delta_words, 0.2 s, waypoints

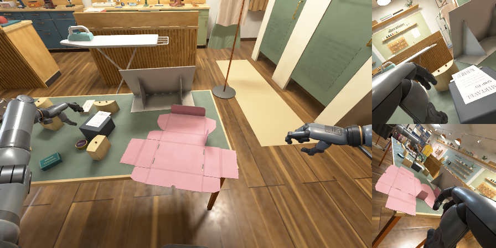R 402 444 319, -28 94 18, -79 -34 51, 25, tips 17 18 108, 27 75 109, 6 44 75, -13 40 67. L -570 523 563, 21 92 33, -9 35 -93, 62, tips 17 -7 123, 27 -86 125, 6 -86 125, -16 -86 121. Base. Head 3 46. Camera 626, 0 72 70, 100 0 0

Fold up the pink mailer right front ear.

R right 0 close 1t500500500i500500499m500500500r500500500 L right 4 down 45 near 1 tipaway 0 open 1t500500500i500500500m500500500r500500500 B500500500
